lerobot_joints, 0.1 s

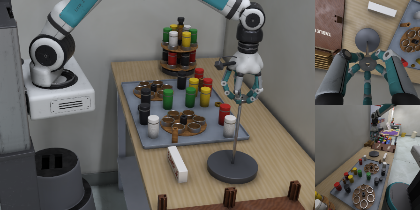R joints 29 31 85 0 64 -70, 584 -284 276, 0 0 -100, 75 66 0, 42, tips 0 -28 146, 27 -8 146, 17 24 146, -17 23 146, -26 -9 146. Torso joints 719. Base. Camera -131 -1327 873, 34 82 -46, 93 -37 3
{"j1.pos": 28.6, "j2.pos": 30.6, "j3.pos": 85.3, "j4.pos": 0.2, "j5.pos": 63.9, "j6.pos": -70.2, "grip.pos": 26, "thumb_x.pos": 0.0, "thumb_y.pos": -28.0, "thumb_z.pos": 146.4, "index_x.pos": 27.2, "index_y.pos": -8.5, "index_z.pos": 145.8, "middle_x.pos": 17.5, "middle_y.pos": 23.8, "middle_z.pos": 145.8, "ring_x.pos": -17.0, "ring_y.pos": 23.5, "ring_z.pos": 146.3, "little_x.pos": -26.3, "little_y.pos": -8.6, "little_z.pos": 146.0, "t1.pos": 719.2, "forward.pos": 0.0, "left.pos": 0.0, "turn_left.pos": 0.0}

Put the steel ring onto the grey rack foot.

{"j1.pos": 28.6, "j2.pos": 30.7, "j3.pos": 85.4, "j4.pos": 0.2, "j5.pos": 63.8, "j6.pos": -70.2, "grip.pos": 17, "thumb_x.pos": 0.0, "thumb_y.pos": -12.4, "thumb_z.pos": 139.0, "index_x.pos": 7.4, "index_y.pos": -3.0, "index_z.pos": 135.7, "middle_x.pos": 3.9, "middle_y.pos": 7.6, "middle_z.pos": 135.1, "ring_x.pos": -3.2, "ring_y.pos": 6.3, "ring_z.pos": 136.3, "little_x.pos": -6.4, "little_y.pos": -3.3, "little_z.pos": 136.0, "t1.pos": 719.2, "forward.pos": 0.1, "left.pos": 0.0, "turn_left.pos": 0.0}
